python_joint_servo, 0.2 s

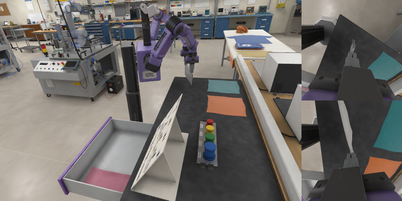R joints 153 15 40 119 -18 -64 -17, 393 -79 971, 0 0 -100, 100 0 0, 2. L joints 162 12 28 123 -10 -58 147, 392 124 971, 0 0 -100, 100 0 0, 2. Torso joints 697. Base. Camera 16 -1431 1502, 1 87 -50, 100 -6 -7
right.servo_j([2.678, 0.268, 0.694, 2.077, -0.313, -1.108, -0.303])
right.gripper.move(0.002)
left.servo_j([2.834, 0.216, 0.493, 2.148, -0.167, -1.010, 2.568])
left.gripper.move(0.002)
torso.move(0.697)
base.move(0.000, 0.000, 0.000)

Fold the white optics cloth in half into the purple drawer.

right.gripper.move(0.000)
left.gripper.move(0.000)
